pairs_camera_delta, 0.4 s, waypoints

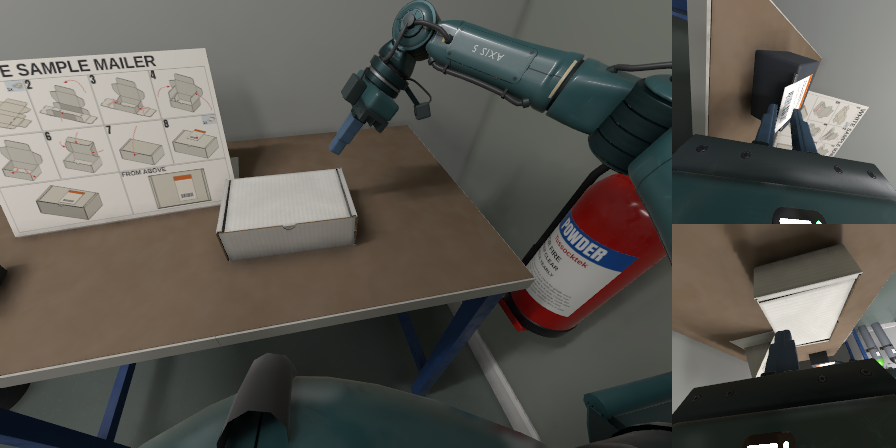R 2 -142 515, -56 65 51, 18 70 -69, 0. L -578 132 325, -23 -27 93, -16 -94 -31, 20. Base. Head -11 45. Camera 1206, 0 -71 -70

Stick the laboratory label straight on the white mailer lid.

R: position x=+0 y=+0 z=+0 | L: position x=+0 y=+0 z=+0 grip=-20 | base forward=+0 left=+0 turn_left=+0.0
